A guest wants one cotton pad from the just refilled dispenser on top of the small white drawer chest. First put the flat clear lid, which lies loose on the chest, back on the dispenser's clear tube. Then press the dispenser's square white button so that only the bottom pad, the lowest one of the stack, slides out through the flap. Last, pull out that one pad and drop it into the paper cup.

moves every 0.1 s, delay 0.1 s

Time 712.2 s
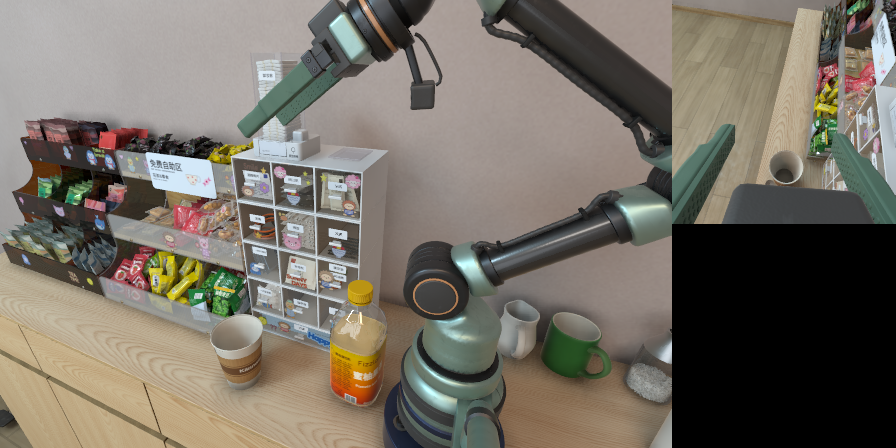C525 R475516356424561522530502596080

hold
R502500504501501498500
R506500510501502494500
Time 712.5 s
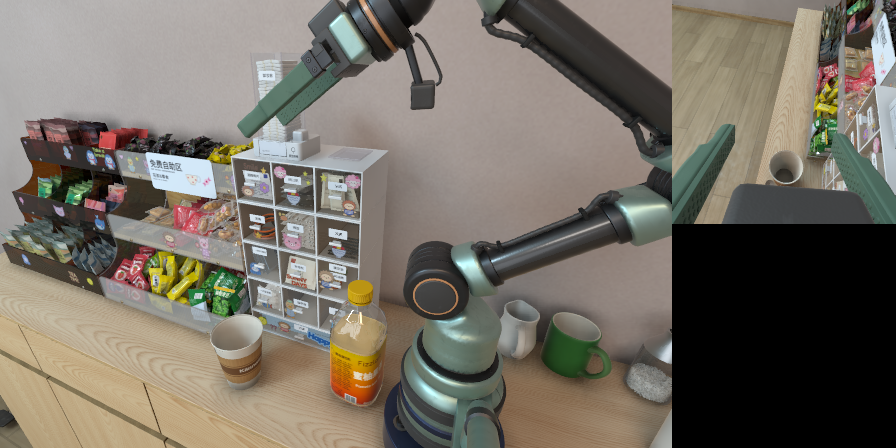C525 R475516356424561523530502595080

R512499520502505487500
R519498530503507481500
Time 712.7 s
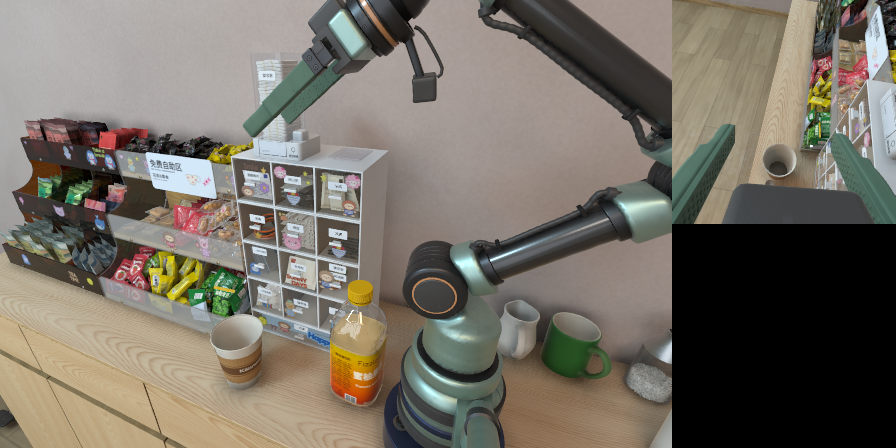C525 R476516359429566525532498595080

R524498536501508477500
R527497539498508475500
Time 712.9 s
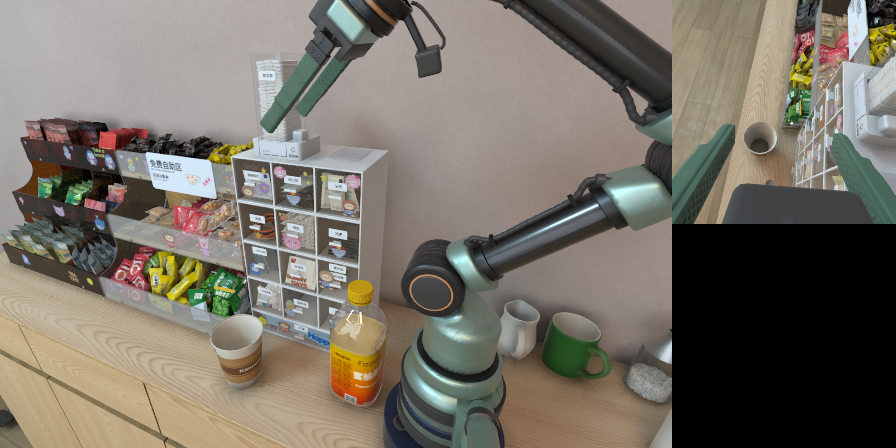C525 R482515368446578530537490592080

R527497540496507476500
R527498539493505477500
